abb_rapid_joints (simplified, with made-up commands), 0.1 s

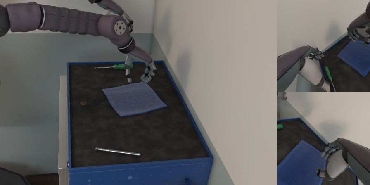R joints -1 35 18 81 -46 38 24, 748 -141 110, -1 0 -100, 98 21 -1, 39, tips 15 15 140, 21 69 140, 4 69 140, -12 70 136, -27 73 121. L joints -4 28 32 90 -61 55 55, 675 59 204, 0 0 -100, -100 0 0, 114, tips 15 24 137, 21 -109 141, 4 -109 141, -13 -110 136, -28 -111 118. Torso joints 521. Camera 506 -1236 763, 19 82 -54, 98 -18 7
T_ROB_R: MoveAbsJ [-1.2,35.4,17.7,81.5,-45.6,38.3,24.5], v10, fine, tool0;
T_ROB_R: g_MoveTo 38.9;
T_ROB_R: Set_thumb [14.9,15.5,139.6];
T_ROB_R: Set_index [21.0,69.3,140.3];
T_ROB_R: Set_middle [4.1,69.5,140.2];
T_ROB_R: Set_ring [-12.5,70.2,136.0];
T_ROB_R: Set_little [-27.3,72.8,120.8];
T_ROB_L: MoveAbsJ [-3.7,27.6,32.0,90.1,-61.5,55.3,55.4], v10, fine, tool0;
T_ROB_L: g_MoveTo 114.2;
T_ROB_L: Set_thumb [15.1,24.4,137.4];
T_ROB_L: Set_index [21.1,-109.2,140.6];
T_ROB_L: Set_middle [4.0,-109.3,140.5];
T_ROB_L: Set_ring [-12.6,-110.0,135.9];
T_ROB_L: Set_little [-28.0,-111.1,118.1];
Set_torso [521.4];

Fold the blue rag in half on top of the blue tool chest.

T_ROB_R: MoveAbsJ [-4.3,47.4,19.6,65.8,-47.1,42.8,21.4], v800, fine, tool0;
T_ROB_R: g_MoveTo 39.7;
T_ROB_R: Set_thumb [14.9,14.7,139.6];
T_ROB_R: Set_index [21.0,70.0,140.6];
T_ROB_R: Set_middle [4.1,69.8,140.0];
T_ROB_R: Set_ring [-12.5,70.1,136.1];
T_ROB_R: Set_little [-27.3,72.6,120.8];
T_ROB_L: MoveAbsJ [-3.6,27.6,32.0,90.1,-61.4,55.4,55.3], v10, fine, tool0;
